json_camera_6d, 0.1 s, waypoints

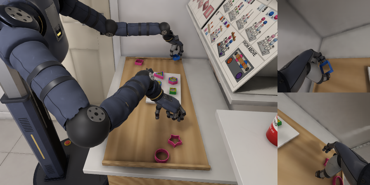R 125 104 805, 0 79 62, 100 4 -5, 74, tips 15 2 125, 24 91 125, 6 92 126, -10 40 66, -21 39 60. L 243 -239 1246, 0 79 62, -87 30 -39, 37, tips 15 -19 124, 24 -70 126, 6 -70 125, -10 -40 61, -21 -39 55. Base. Camera 660, 0 -79 -62
{"right": {"position": [0.125, 0.104, 0.805], "rotation": [0.064, -0.615, 0.786, 0.998, 0.036, -0.053], "gripper": 0.074, "thumb": [0.015, 0.002, 0.125], "index": [0.024, 0.091, 0.125], "middle": [0.006, 0.092, 0.126], "ring": [-0.010, 0.040, 0.066], "little": [-0.021, 0.039, 0.060]}, "left": {"position": [0.243, -0.239, 1.246], "rotation": [0.493, 0.536, -0.686, -0.870, 0.305, -0.387], "gripper": 0.037, "thumb": [0.015, -0.019, 0.124], "index": [0.024, -0.070, 0.126], "middle": [0.006, -0.070, 0.125], "ring": [-0.010, -0.040, 0.061], "little": [-0.021, -0.039, 0.055]}, "base": [0.000, 0.000, 0.000]}

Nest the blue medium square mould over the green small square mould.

{"right": {"position": [0.102, 0.164, 0.730], "rotation": [0.035, -0.616, 0.787, 0.999, 0.022, -0.028], "gripper": 0.074, "thumb": [0.015, 0.002, 0.125], "index": [0.024, 0.091, 0.125], "middle": [0.006, 0.092, 0.126], "ring": [-0.010, 0.040, 0.065], "little": [-0.021, 0.039, 0.060]}, "left": {"position": [0.227, -0.182, 1.170], "rotation": [0.321, 0.584, -0.746, -0.947, 0.198, -0.253], "gripper": 0.022, "thumb": [0.015, -0.032, 0.122], "index": [0.024, -0.064, 0.125], "middle": [0.006, -0.064, 0.124], "ring": [-0.010, -0.041, 0.058], "little": [-0.021, -0.040, 0.053]}, "base": [0.000, 0.000, 0.001]}
